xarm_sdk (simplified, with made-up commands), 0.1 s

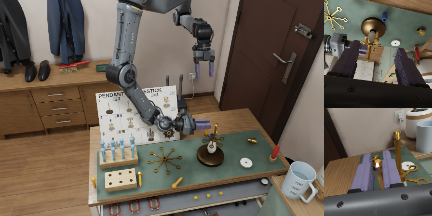R 358 -168 205, 82 57 -7, 57 -82 1, 19. L 254 6 354, 27 -30 -91, 75 66 0, 60. Base. Camera 592 -1057 1016, -37 69 -63, 87 49 2
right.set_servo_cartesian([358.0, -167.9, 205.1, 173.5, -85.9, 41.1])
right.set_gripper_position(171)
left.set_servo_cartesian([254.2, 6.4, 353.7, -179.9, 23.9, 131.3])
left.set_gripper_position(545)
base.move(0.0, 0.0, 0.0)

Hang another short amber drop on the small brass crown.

right.set_servo_cartesian([358.9, -168.3, 179.1, 174.5, -85.7, 40.2])
right.set_gripper_position(90)
left.set_servo_cartesian([254.2, 6.3, 353.8, -179.9, 23.9, 131.3])
base.move(-0.1, -0.2, 0.0)
